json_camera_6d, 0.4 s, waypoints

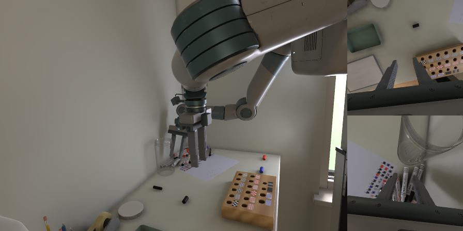R 13 228 1198, -17 99 -3, -87 -13 47, 47. L 83 146 695, 8 98 20, 57 -21 80, 46. Base. Camera 530, -8 -98 -21
{"right": {"position": [0.013, 0.228, 1.198], "rotation": [-0.456, -0.104, -0.884, -0.874, -0.134, 0.467], "gripper": 0.047}, "left": {"position": [0.083, 0.146, 0.695], "rotation": [-0.820, -0.053, 0.570, 0.567, -0.211, 0.796], "gripper": 0.046}, "base": [0.000, 0.000, 0.000]}

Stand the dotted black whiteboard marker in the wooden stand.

{"right": {"position": [0.007, 0.233, 1.193], "rotation": [-0.420, -0.122, -0.899, -0.889, -0.144, 0.435], "gripper": 0.047}, "left": {"position": [0.084, 0.146, 0.695], "rotation": [-0.820, -0.053, 0.570, 0.567, -0.212, 0.796], "gripper": 0.046}, "base": [0.000, 0.000, 0.000]}
